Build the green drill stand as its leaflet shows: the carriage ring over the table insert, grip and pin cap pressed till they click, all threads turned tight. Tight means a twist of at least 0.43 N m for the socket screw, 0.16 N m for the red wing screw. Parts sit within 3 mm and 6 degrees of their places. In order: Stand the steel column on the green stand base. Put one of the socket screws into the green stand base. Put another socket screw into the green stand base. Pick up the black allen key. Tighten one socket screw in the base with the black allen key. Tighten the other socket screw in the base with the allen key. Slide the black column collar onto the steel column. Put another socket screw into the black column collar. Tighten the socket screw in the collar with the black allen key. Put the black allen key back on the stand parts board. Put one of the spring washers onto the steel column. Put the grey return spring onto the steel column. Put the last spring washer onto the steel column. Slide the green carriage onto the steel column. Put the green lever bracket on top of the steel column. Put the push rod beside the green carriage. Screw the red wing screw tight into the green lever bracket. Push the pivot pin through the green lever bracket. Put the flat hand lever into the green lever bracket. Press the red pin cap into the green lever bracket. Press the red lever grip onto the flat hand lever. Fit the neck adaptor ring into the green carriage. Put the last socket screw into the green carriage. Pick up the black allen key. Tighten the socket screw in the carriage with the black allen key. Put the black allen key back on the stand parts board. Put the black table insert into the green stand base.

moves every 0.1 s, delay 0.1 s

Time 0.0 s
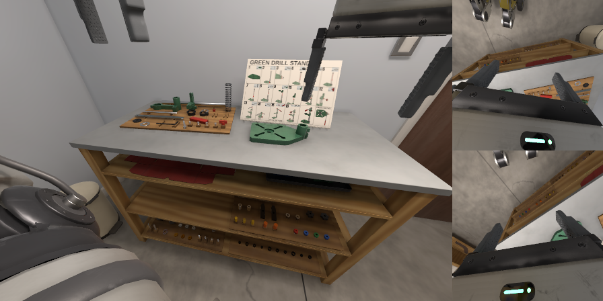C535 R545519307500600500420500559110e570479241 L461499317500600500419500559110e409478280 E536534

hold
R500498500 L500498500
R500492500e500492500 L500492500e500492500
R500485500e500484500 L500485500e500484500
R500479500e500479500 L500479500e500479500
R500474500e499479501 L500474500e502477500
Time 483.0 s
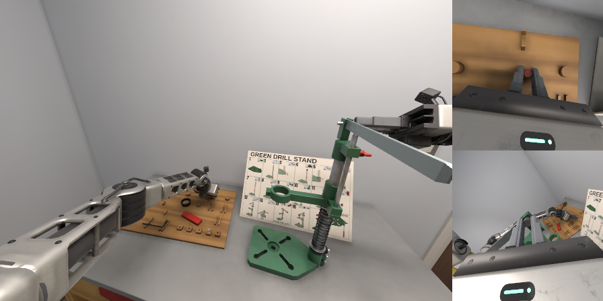C520 R572516339406500533529550582014e611533252 L481624415518583553594500467015e440559323 E522520

hold
L500498500
L501490500500499498500
L503480498500499496500
L510471492500498491500
L517467486499497486500
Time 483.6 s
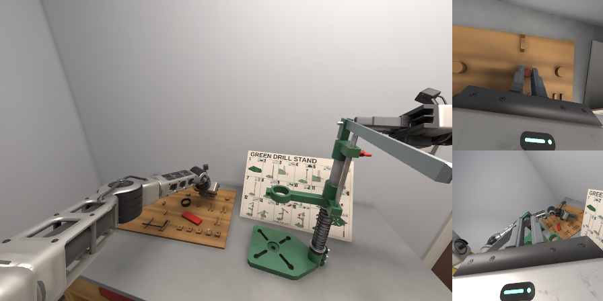C520 R572516339406500533529550582014e611533252 L482620414520582553595498467015e437557323 E522520

L523463481498497483500e473485496
L527461477498497482500
L528461475497497483500
L529461475497498483500
L530461475496498484500
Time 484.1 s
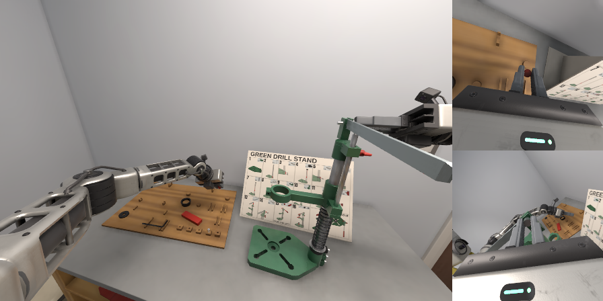C520 R572515339406500533529550582014e611533252 L494600404540575553592470474015e424550321 E522520

L529461475496498484500
L529461475496498484500
L529462474496499485500
L530462474495499485500
L530462474495499485500
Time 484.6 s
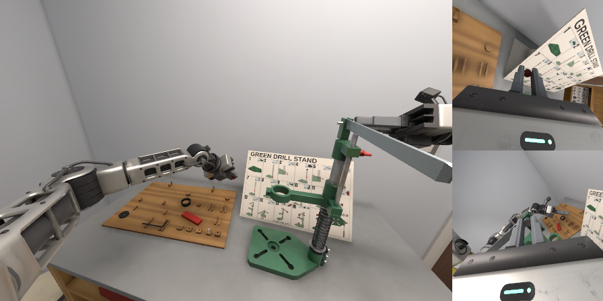C520 R572515339406500533529550582014e611533252 L511577388560563549578440481015e419546320 E522520

L530462474494500485500e503492502
L530462474494500485500e503490502
L530462474494500485500e506492503
Re500501500 L530462473494501486500e509496504
L531462473493501486500
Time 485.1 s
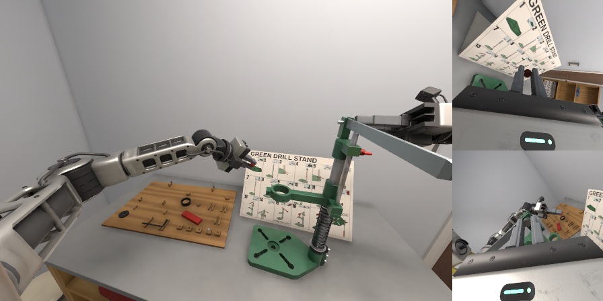C520 R572515339406500533529550582014e611533252 L527555374576549544558419489015e421542321 E522520

L530464473493501486500
L530463473493501486500
L530463473493502485500
L531463473492502485500
L532463473492503486500e521496506
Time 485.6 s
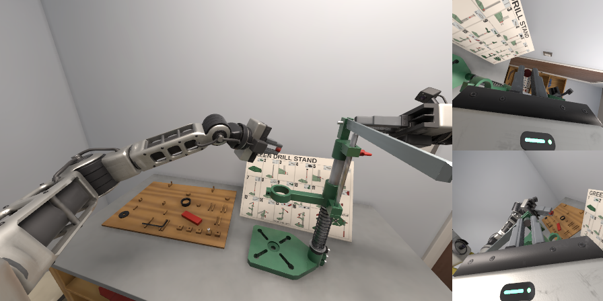C520 R572515339406500533529550582014e611533252 L542537361586534537537407499015e428541323 E522520

L532464473491503486500e523494505
L531466474491504485500e524498505
L528472477491504486500e524503504
L524479482492504488500e522506502
L515488490495502492500e514503502
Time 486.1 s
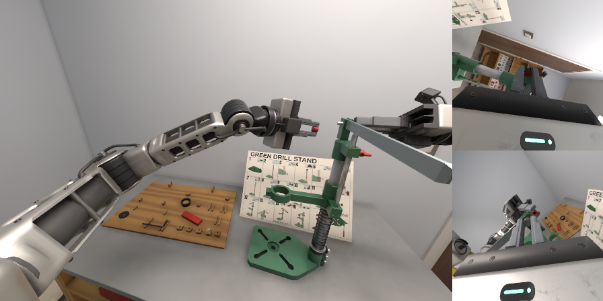C520 R572515339406500533529550582014e611533252 L560518346595514526510402515015e443541326 E522520

L507494496498501496500
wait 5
L500500500
hold
hold
L501500499499499500500
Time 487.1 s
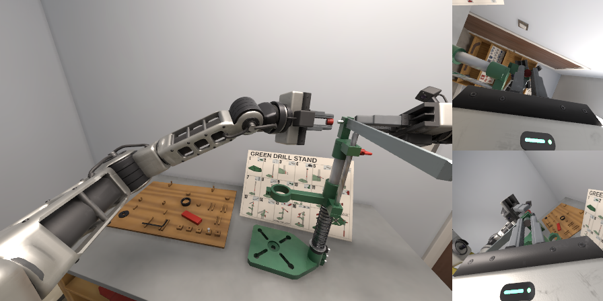C520 R572515339406500533529550582014e611533252 L563515344597510524505402518015e444540326 E522520

L502500499500497500500
L503500499500496500500
L503500499500496501500
L502500500500496501500
L502499500500497500500
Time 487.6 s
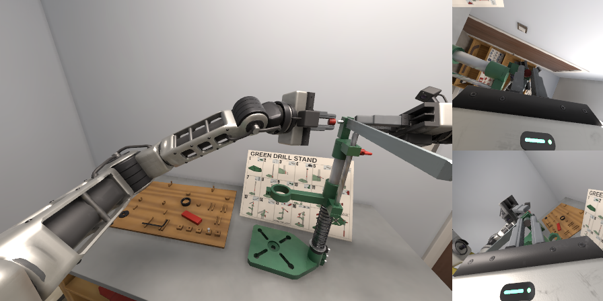C520 R572515339406500533529550582014e611533252 L564515343595510529505402519015e446541326 E522520

L502500499500498500500
L503501499
L503501499
L503500499
hold
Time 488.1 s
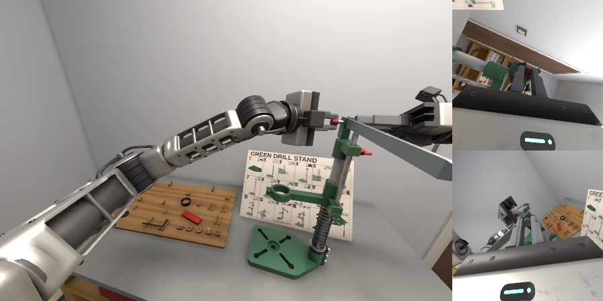C520 R572515339406500533529550582014e611533252 L565515343594510532504402519015e448541326 E522520

L501500500
hold
hold
L502500500
L504500499
L505500499
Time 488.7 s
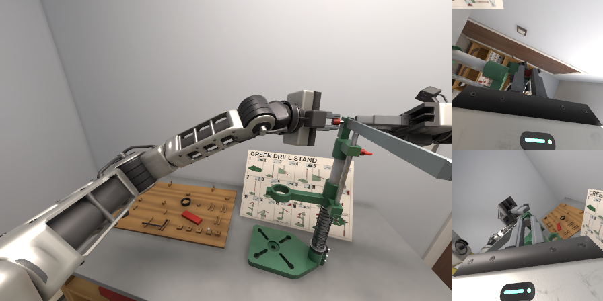C520 R572515339406500533529550582014e611533252 L566515343594510532504402519015e449541326 E522520

L504500499
hold
hold
hold
R498500501 L503500499
R497500501 L505500498
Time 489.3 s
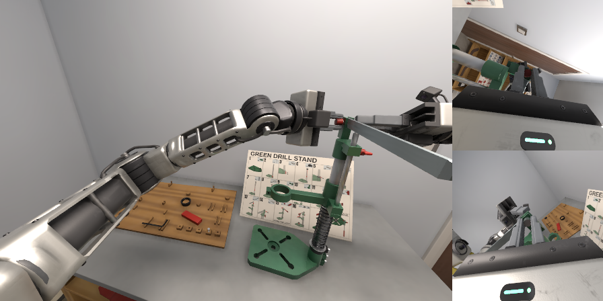C520 R573515339406500533529550582014e611533252 L567515342594511532504402519015e450541326 E522520

R496500501 L506500497
R494500501 L507500497
L507500497
hold
L506500496500501500500
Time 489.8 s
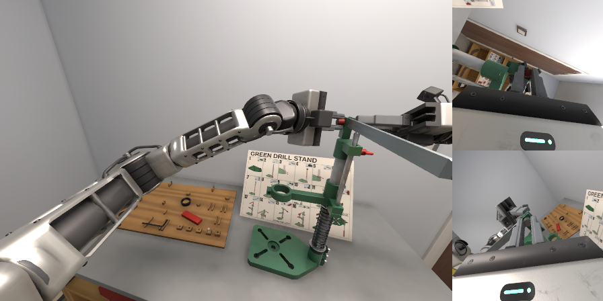C520 R573515339406500534530550582014e611533252 L568515342594511533505402519015e451541326 E522520

hold
L505500497
R494500500 L503500498
R497500500 L500501499
R499500499 L498501499
R501500500 L497501501
R502500500
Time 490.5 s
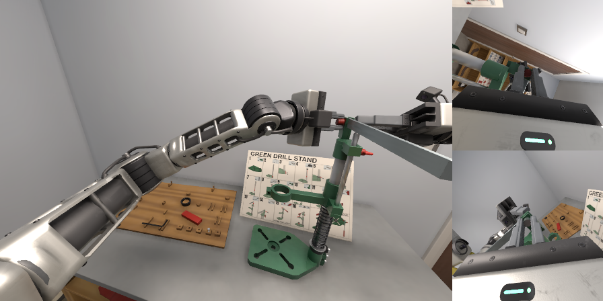C520 R573515339406500533529550582014e611533252 L567515342594511532505402519015e451541326 E522520

hold
hold
R501500500e502495496 L500500501
R500500501e501495497 L501500500
Re500498498
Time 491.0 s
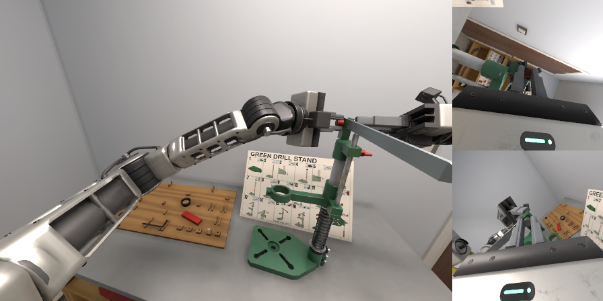C520 R573516339406500533529550582014e611533252 L567516342594511532505402519015e451542326 E522520

L501501500
hold
hold
L501500500500500500510
L501500500500500500508
hold
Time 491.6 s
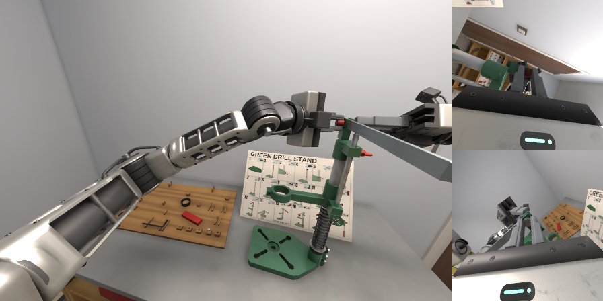C520 R573515339406500533529550582014e611532252 L567515342594511532505402519025e451541326 E522520

hold
L499500499
L489499495501500501500
L479499493502500502500
Re500500501 L477502496506500507500e477490499
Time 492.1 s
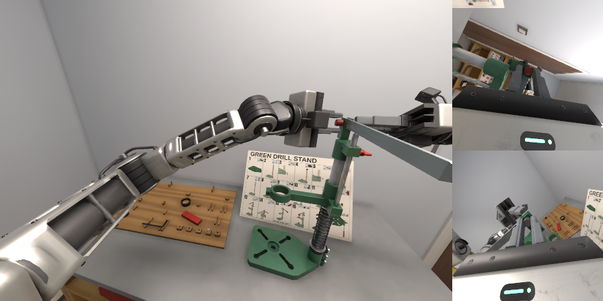C520 R572515339406500533529550582014e611532252 L564515341594511532506402518023e449541326 E522520

L481507500510500512500e481484499
Re501500499 L483511503512500514500e482484497
L482515505513501515500
L481517506512502515500
L481516507512502515500
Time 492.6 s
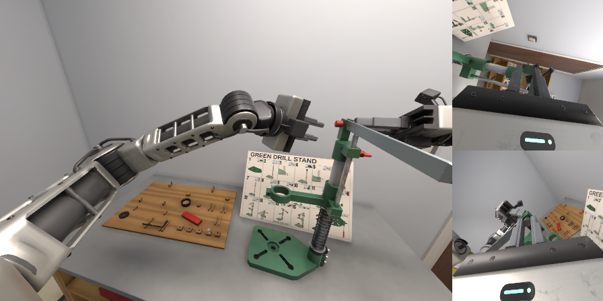C520 R573516339406500533529550582014e611533252 L554521341590526535528404498023e439536325 E522520

L480519507512503515500
L480519507512503515500
L479520508511503515500
L480520508511504516500
L480520508510505516500
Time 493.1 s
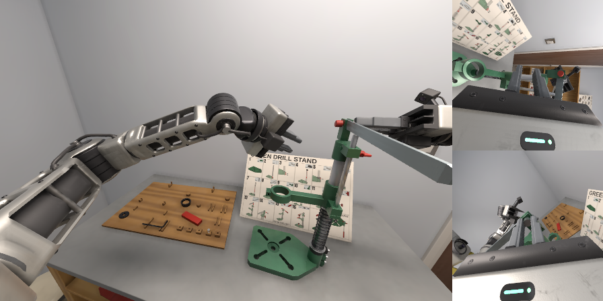C520 R573516339406500533529550582014e611533252 L543531345583542538552418476023e430533323 E522520

L479521508510506515500
L478521509510506515500
L479522509510506516500
L479521509509507516500
L479521509509507515500e489497495
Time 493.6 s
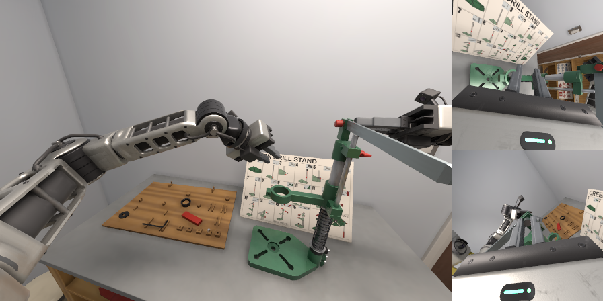C520 R573516339406500533529550582014e611533252 L531543350572557539569443456023e423532321 E522520

L479521509509507515500
L479522508508508516500
R500500500 L478522509507509516500
L478522509507509515500
L478522509507509515500
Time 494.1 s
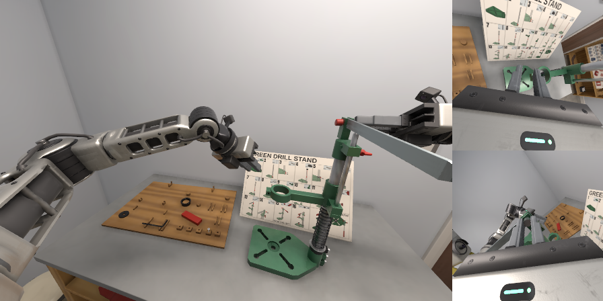C520 R573515339406500533529550582014e611532252 L520554355560570538573471438023e418531319 E522520

L479522509507510516500
L479522509506510516500
L480520508505509514500
L487512505503506509500
hold
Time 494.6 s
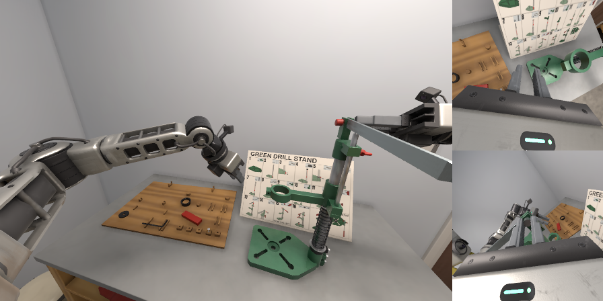C520 R573515339406500533529550582014e611532252 L508565359546580538565499424023e415533318 E522520

L500501500
hold
L499502501500501501519
L491509504502505506500
L483517507503509512500
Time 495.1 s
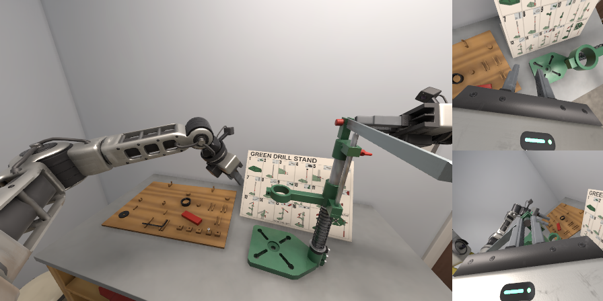C520 R573515339406500533529550582014e611532252 L508566360545581537563501422042e415533318 E522520

L479521509504511514500
L478522509503511515500
L478522509503512515500
L479521508503512515500
L479521508502512515500e500499500
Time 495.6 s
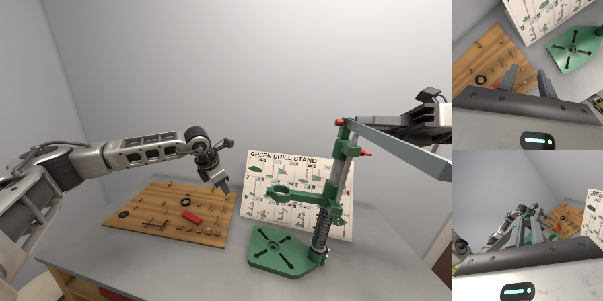C520 R573515339406500533529550582014e611532252 L496577364530589535542520412042e414535317 E522520

L479521509501512515500
L480521509500513514500
L480521508500513514500
L479521508500513514500
L480521508499513514500
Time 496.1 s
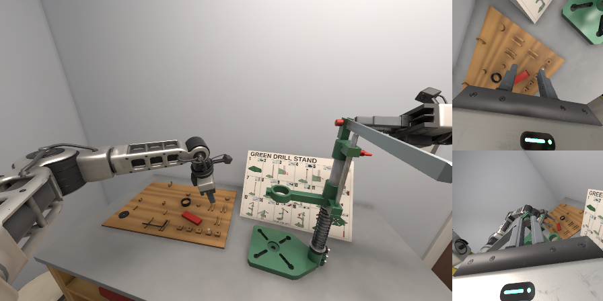C520 R573515339406500533529550582014e611532252 L485589369512594531513529405042e415536318 E522520

L480521508498513514500
L481520508498513514500
L481520508498514513500
L481519507497514513500
L482519507496513513500
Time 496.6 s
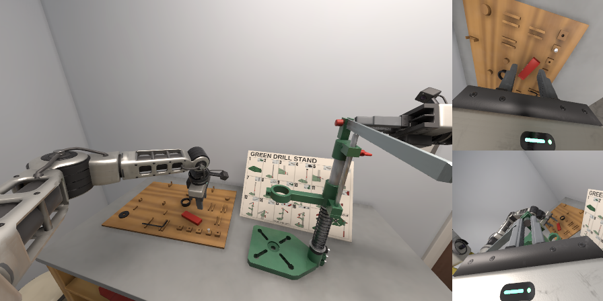C520 R573515339406500533529550582014e611532252 L475600373495596526482525405042e417538319 E522520

L483519507495513513500
L484519506495514513500
L485517506495513513500
L488515505494512512500
L491512503494511510500
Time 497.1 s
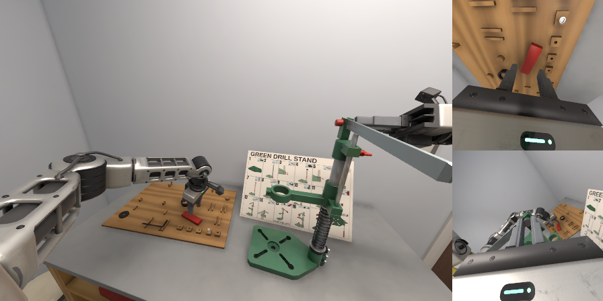C520 R573515339406500533529550582014e611532252 L465611377476595520452506412042e424541322 E522520

L494508501496508507500
hold
L499501500500501501500
hold
hold
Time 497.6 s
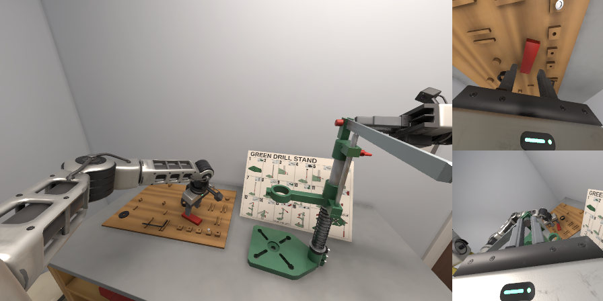C520 R573515339406500533529550582014e611532252 L464613377471594518446500416042e426542323 E522520

hold
L498510502
L495520504
L494521504
L496517503
L497514502
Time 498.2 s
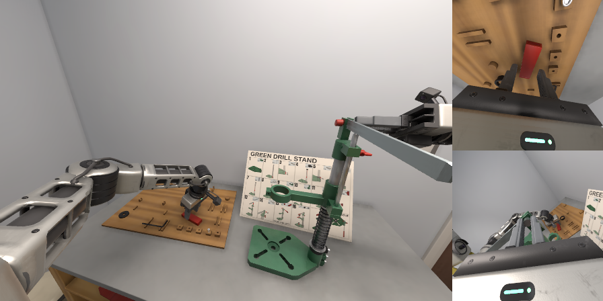C520 R573515339406500533529550582014e611532252 L462619378471594518446500416042e427545323 E522520

L498512501
L499507501
hold
hold
hold
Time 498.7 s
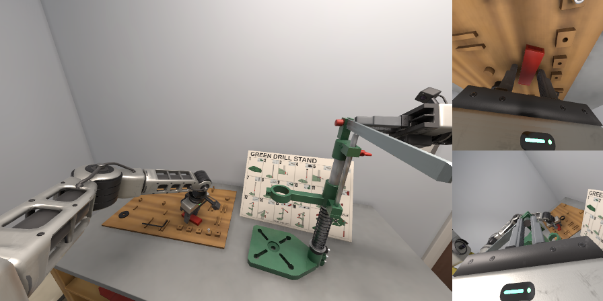C520 R573515339406500533529550582014e611532252 L461624379471594518446500416042e428547323 E522520

L500500500500500500460
L500500500500500500460
L500500500500500500469
hold
L500495499499499500500
L501485498498498498500
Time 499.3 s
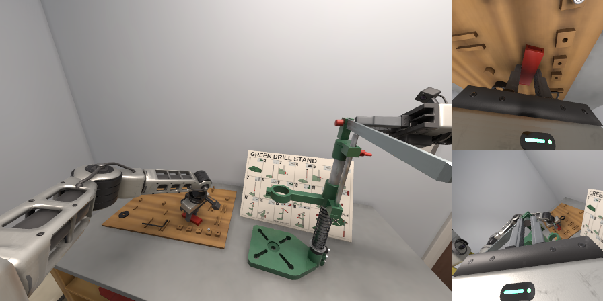C520 R573515339406500533529550582014e611532252 L461623379471594518446500416028e428547323 E522520

L506478494495496495500
L513476486491493492500e498487500
L519476479489491490500
L522476474488490490500
L523476471487490490500
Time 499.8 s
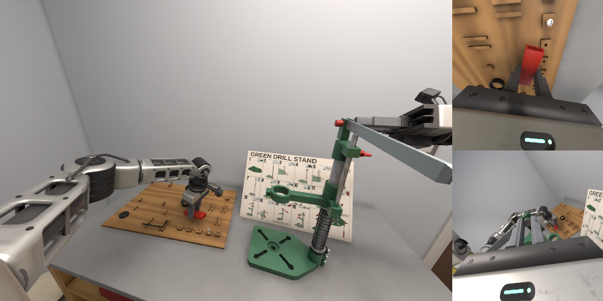C520 R573516339406500533529550582014e611533252 L467613372483598503456494411028e426542323 E522520

L524475470487489490500
L525474469487489491500
L526474468487489492500
L527475466486490492500
L527475465486489492500
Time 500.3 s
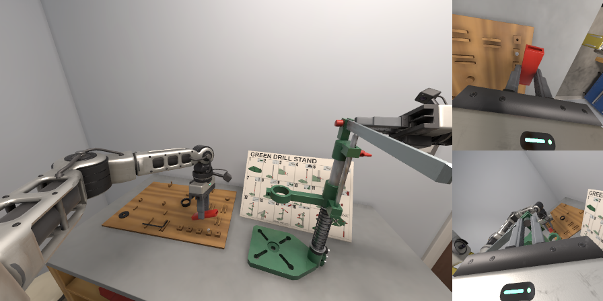C520 R573516339406500533529550582014e611533252 L481599355501597477472479406028e424540322 E522520

L527474464486489492500
L527473463486489493500
L526474462486489493500
L524474461486489493500
Re500500499 L523473461486489494500e492496497
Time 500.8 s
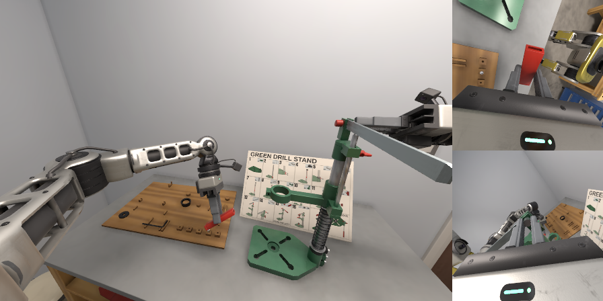C520 R573516339406500533529550582014e611533252 L495585335521587456487458410028e423539321 E522520

L524473461486488494500
L524473460485488494500
L524472459485489494500
L524472460485489495500
L524472461485489495500
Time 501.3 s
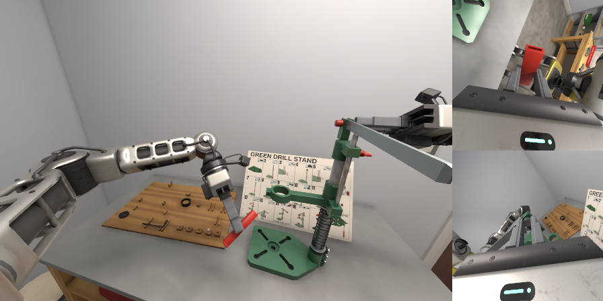C520 R573516339406500533529550582014e611533252 L508570313540570441499436423028e419538320 E522520

L523471462485489495500
L523471462485489495500e496497498
L523470462485490494500
L523469464485490494500
L524467465485490494500
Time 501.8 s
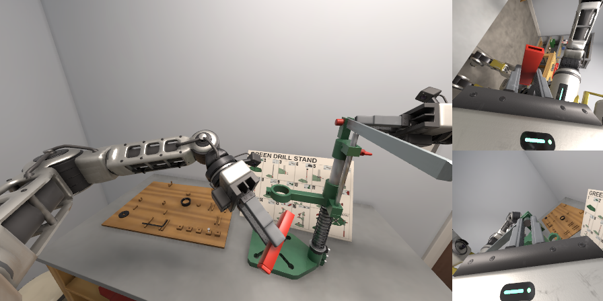C520 R573515339406500533529550582014e611532252 L520553292558549434506417444028e417537319 E522520

L524466466484490494500
L524463468484491494500
L525462469484492494500
L526461470484493494500
L527460473483494493500
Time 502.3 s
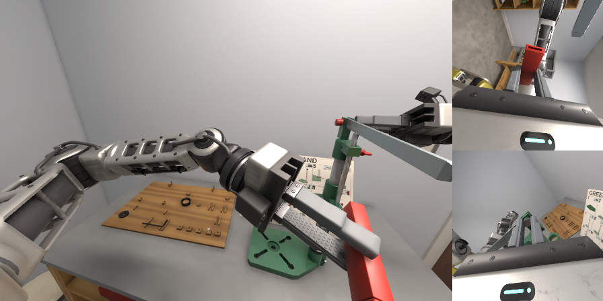C520 R573515339406500533529550582014e611532252 L534532273573520435504403475028e425534322 E522520

L526462479483495492500
L523468487484497493500
L517477494488498494500
L509488499493499496500
L503496500
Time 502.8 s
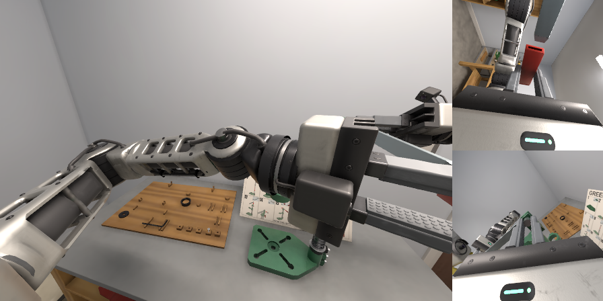C520 R573515339406500533529550582014e611532252 L545518266577497437494400498028e435535325 E522520

hold
hold
hold
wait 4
L502500500500498498500
L504500500500497497500
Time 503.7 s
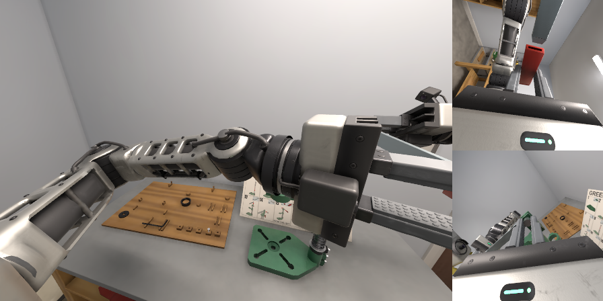C520 R573515339406500533529550582014e611532252 L545517266578495437493400499028e436536325 E522520

L504500502500498498500
L503500505500499499500
L502499507
L502499507
L501500504
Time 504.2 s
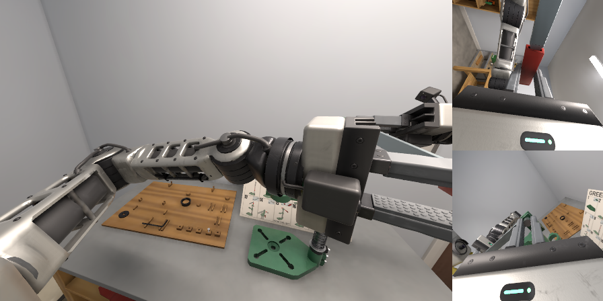C520 R573515339406500533529550582014e611532252 L547517269579493439491400499028e437538325 E522520

hold
hold
hold
L503500509
L506499519
L507499524
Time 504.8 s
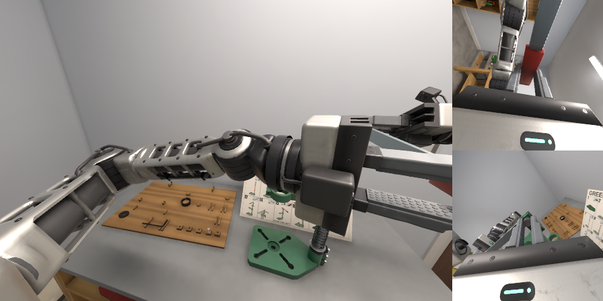C520 R573515339406500533529550582014e611532252 L548517271579493439491400499028e437539325 E522520

L507499523
L508499523
L507499522
L504499514
hold
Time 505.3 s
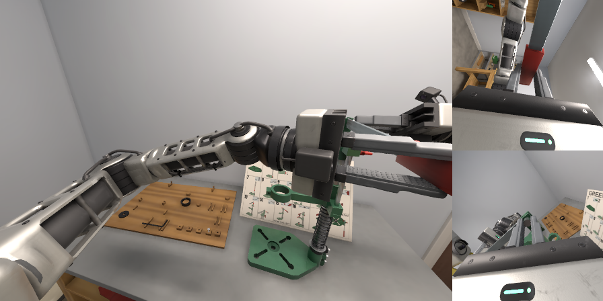C520 R573515339406500534529550582014e611532252 L551516282578494438491400499028e440542326 E522520

hold
hold
L502500506
L503500510
L503500512
R500500499 L503500510
